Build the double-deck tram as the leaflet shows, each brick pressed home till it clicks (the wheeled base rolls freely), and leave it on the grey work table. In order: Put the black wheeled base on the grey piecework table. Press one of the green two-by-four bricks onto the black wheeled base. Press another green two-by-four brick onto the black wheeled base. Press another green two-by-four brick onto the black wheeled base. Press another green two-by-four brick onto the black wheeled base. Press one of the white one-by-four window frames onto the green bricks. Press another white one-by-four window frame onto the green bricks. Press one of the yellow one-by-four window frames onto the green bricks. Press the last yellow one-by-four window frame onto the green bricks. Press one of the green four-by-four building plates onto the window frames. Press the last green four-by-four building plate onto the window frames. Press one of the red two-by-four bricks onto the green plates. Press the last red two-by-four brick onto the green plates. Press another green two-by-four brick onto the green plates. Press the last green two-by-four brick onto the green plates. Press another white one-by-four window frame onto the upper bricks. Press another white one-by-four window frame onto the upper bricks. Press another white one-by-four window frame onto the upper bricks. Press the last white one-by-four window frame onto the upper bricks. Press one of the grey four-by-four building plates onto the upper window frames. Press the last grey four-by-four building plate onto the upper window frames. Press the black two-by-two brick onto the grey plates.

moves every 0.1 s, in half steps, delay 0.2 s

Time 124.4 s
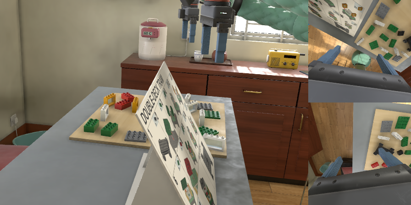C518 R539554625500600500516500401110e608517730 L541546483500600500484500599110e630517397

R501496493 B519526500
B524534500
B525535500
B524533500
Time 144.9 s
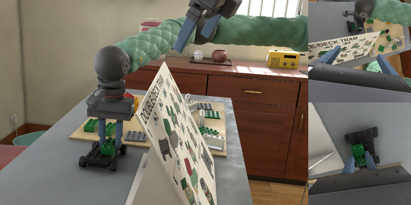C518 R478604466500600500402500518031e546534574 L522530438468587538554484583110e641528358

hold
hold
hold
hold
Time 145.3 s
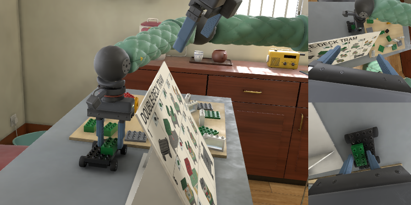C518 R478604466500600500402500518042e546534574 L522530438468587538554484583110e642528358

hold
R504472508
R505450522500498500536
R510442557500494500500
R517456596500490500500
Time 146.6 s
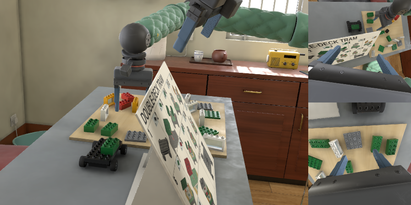C518 R491594512499600500400499497078e545524622 L522530438468587538554484583110e642528358

R593498595498482499500
R599498587501484498500e531502588
R606500582501484498500e534500582
R604504575501484498500e535504578
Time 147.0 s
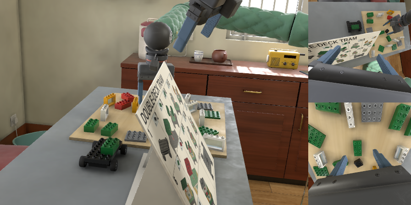C518 R508594533499600499401499484078e552524648 L522530438468587538554484583110e642528358

R583514560e527512558
R557522544500496497500
R531522523500498497500
R512518510
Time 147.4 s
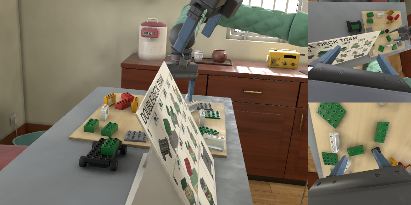C518 R527596546499600500403499476078e561523666 L522530438468587538554484583110e642528358

hold
hold
hold
hold
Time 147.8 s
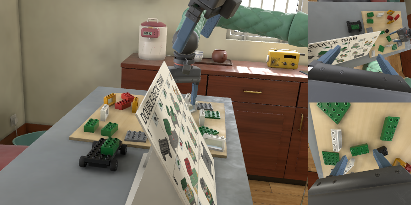C518 R529599548500600500403500475078e562525669 L522530438468587538554484583110e642528358

R503512503
R502528504
R502542504
R502544504
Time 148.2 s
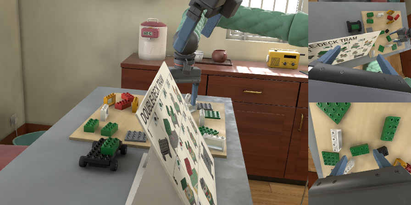C518 R529601548500600500403500475078e562525669 L522530438468587538554484583110e642528358

R503538503
R502520501
R502508501
hold
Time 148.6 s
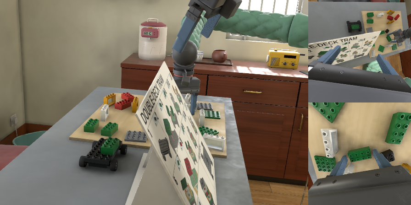C518 R529609548500600500403500475078e561530668 L522530438468587538554484583110e642528358

hold
R502498501500500500473
hold
hold
hold
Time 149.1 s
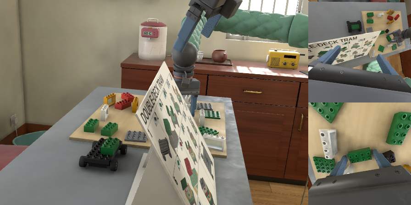C518 R529610548500600500403500475078e561531668 L522530438468587538554484583110e642528358

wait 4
R502484501
R499468502e496488492
R489448494500496500500e493478484
R476438485500490500500e489472475
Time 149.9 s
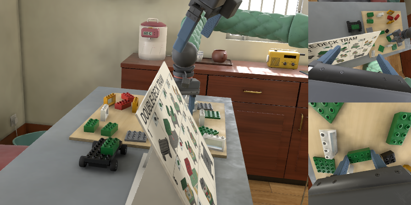C518 R529609548500600500403500475063e561531668 L522530438468587538554484583110e642528358

R456436472500482500500
R438444462500476500500
R421456448499468502500
R412470440499462502500
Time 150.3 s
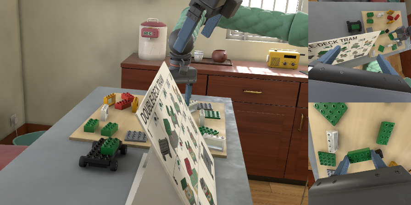C518 R524598545500600500405500469063e560524665 L522530438468587538554484583110e642528358

R405480427499458502500
R404490421500458503500e459506386
R409496415500458503500
R416496410500456503500
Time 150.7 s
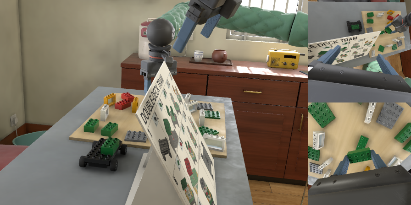C518 R506591532501600500416500445063e553523649 L522530438468587538554484583110e642528358

R424498404499456502500
R432498397499458502500
R442498391499458502500
R452498385500456503500
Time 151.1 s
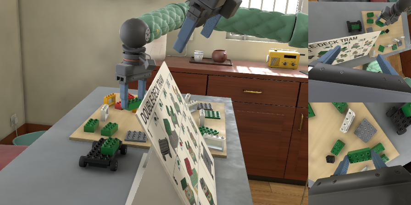C518 R487591513501600500437501422063e546525626 L522530438468587538554484583110e642528358

R460500382500458503500
R466500381500460503500
R476504397499468502500
R481508412499476502500
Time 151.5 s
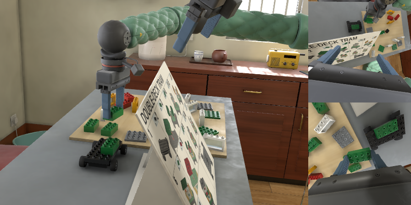C518 R476591489501600500464501407063e543528597 L522530438468587538554484583110e642528358

R486512442499486502500
R490514458499492502500
R495514478499496502500
R500512490
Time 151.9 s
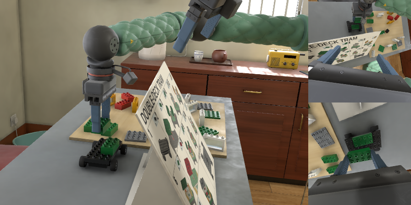C518 R470593471501600500481500402063e546531574 L522530438468587538554484583110e641528358

hold
hold
hold
hold
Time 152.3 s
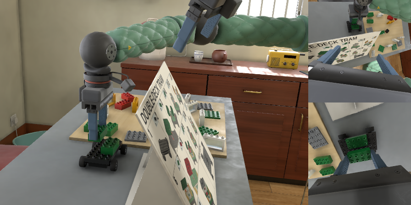C518 R469596467500600500483500401063e547533570 L522530438468587538554484583110e641528358

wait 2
R502504504
R501512506
R501518506
R503520503
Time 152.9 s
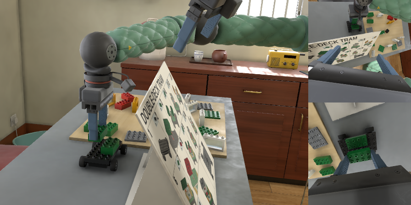C518 R469597467500600500483500402063e547533570 L522530438468587538554484583110e642528358

R506518502
R506514502
R503508503
R503504503
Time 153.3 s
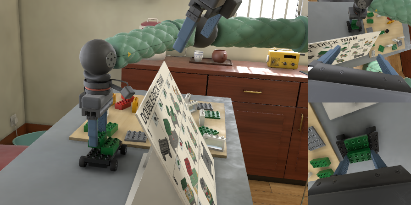C518 R469601468500600500483500402063e546536570 L522530438468587538554484583110e642528358

R503502503
R503500503
R503502503
R503504503
